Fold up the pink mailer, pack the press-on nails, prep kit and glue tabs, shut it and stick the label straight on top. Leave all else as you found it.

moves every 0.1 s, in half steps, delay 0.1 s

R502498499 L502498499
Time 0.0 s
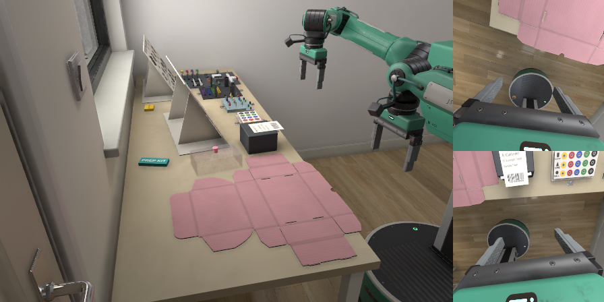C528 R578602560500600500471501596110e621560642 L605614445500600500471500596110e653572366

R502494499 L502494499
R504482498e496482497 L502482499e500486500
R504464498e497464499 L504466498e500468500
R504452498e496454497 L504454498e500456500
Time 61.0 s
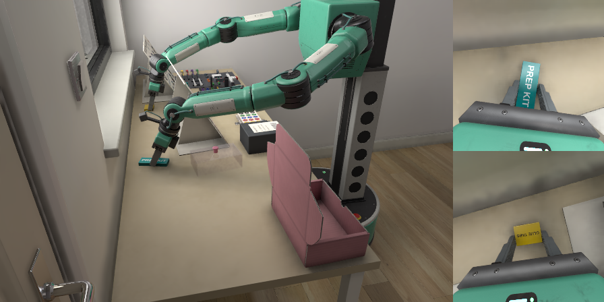C528 R409653643471596497491500600055e502573690 L435653515455589505511500599041e552585503

L503498501500500500497
hold
hold
R504472503 L502472504e494484501
R504426503e495454512 L502426504e496464493
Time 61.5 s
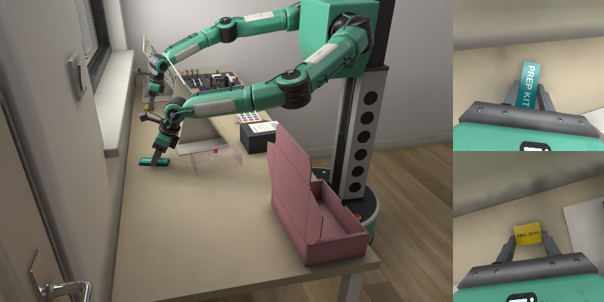C528 R409653643471596497491500600055e503573690 L435653515455589505511500599038e552586503

R511398508501492502500e494434532 L505392502e500452487
R524402513500478500500 L511384499500498500500
R540428522499468498500 L530400492500496500500
R559454533499464498500e511454593 L559426484500496500500
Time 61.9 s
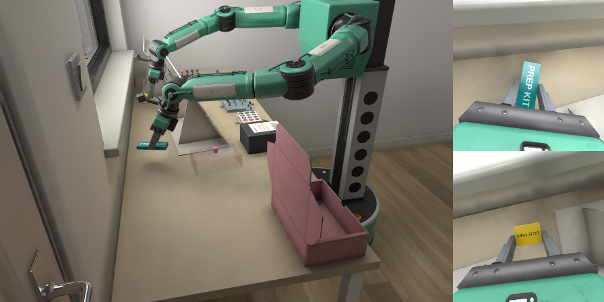C528 R411635644471596496483499599055e502560699 L436633515455589505511500599038e554576499

R574472541500462500500e518460603 L587456472500496500500
R582482544500462500500e520476599 L603478469500494500500
R583488546499462498500e524486593 L609494468500494500500
R581490547499462498500e528490587 L606500467500496500500
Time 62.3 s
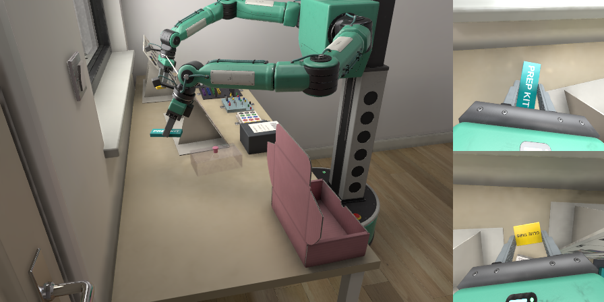C528 R426628652473596488457499590055e505550722 L453622509454589503507500600038e570571487

R581490547499462498500e533492584 L606502467502496499500
R580488545500462500500e534498577 L607500469502494499500
R581488547500460500500e537502575 L609500468499494498500
R581490547499460498500e540502572 L608500466499494498500
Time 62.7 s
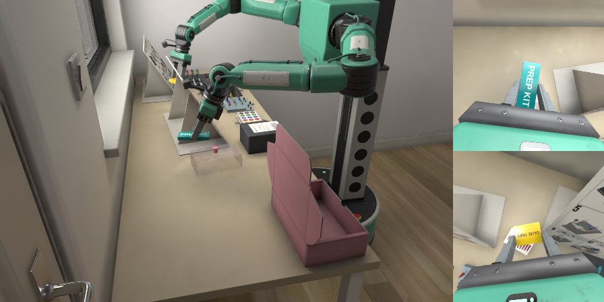C528 R443626662478596481433499574055e513547742 L476622502454589501502500600038e592569478

R581490547499462498500e542502566 L606498467
R581490547502462499500e546504564 L606498467502496499500
R582488548502462499500e550504564 L608500466502494499500
R581488547499462498500e549506558 L606498467500494500500
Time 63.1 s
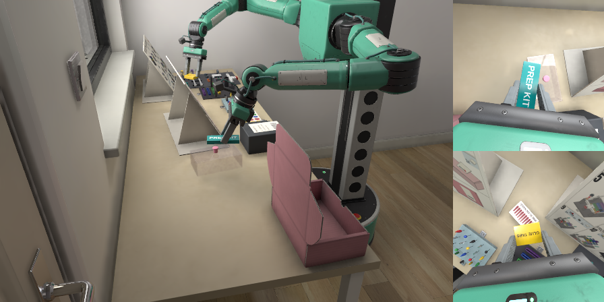C528 R461623672484596475414499551055e523547758 L500622494454589499499500600038e616565474

R582490548499462498500e554508558 L606498467500494500500
R580490549502462499500 L605498468500494500500
R581488547502462499500 L606498465499494498500
R581488547499460498500 L606498463
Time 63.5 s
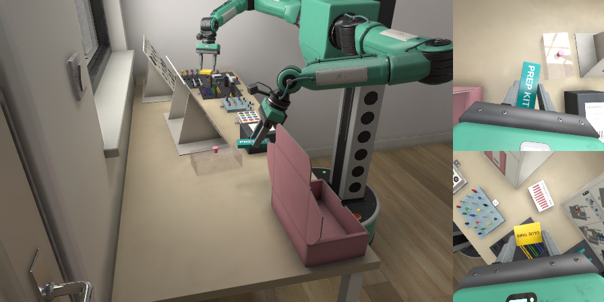C528 R479621682492596472403499524055e536548772 L523622487454589497494500600038e640560476

R582490548499462498500 L598498454500496500500
R582490548502462499500e563510542 L585498437500494500500e575486530
R576488545502468499500e562508539 L564500419502494499500e549496522
R567488540499482498500e562512534 L540500402502494499500e521500510
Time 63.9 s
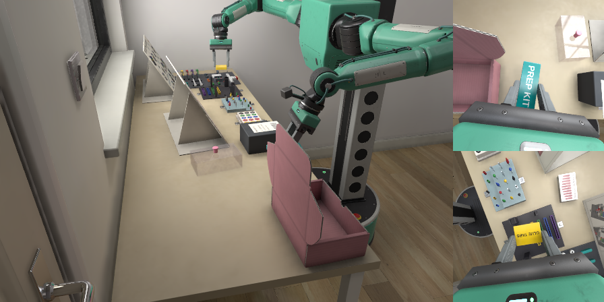C528 R497618693501596471400499495055e550552783 L544622476454589495490500599038e661554483

R550494529 L524500392499494498500e500502500
R522498513502498499500 L516498389497494499500e487510493
R504500504 L514498390500494500500
L514498390500494500500
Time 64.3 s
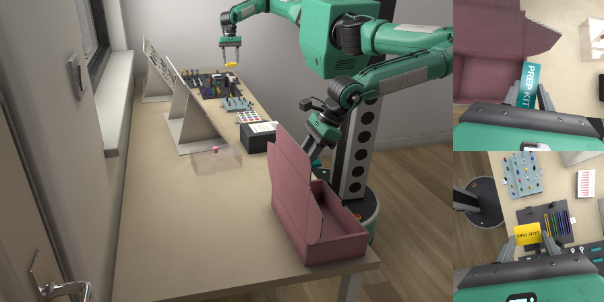C528 R507617699504596471401500486055e560554789 L551623453455589494486500599038e663555484

L517500391498494501500
L515496392498494501500
L514506394497494499500
L513524400497494499500
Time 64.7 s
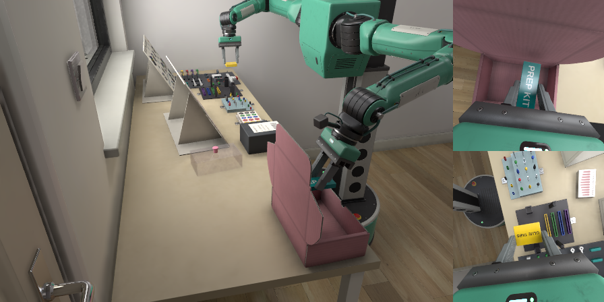C528 R507617699504596471401500486055e560553789 L554623428455589492482499598038e657557482

L511538428500496500500
L505546466e474514493
L504538491
hold
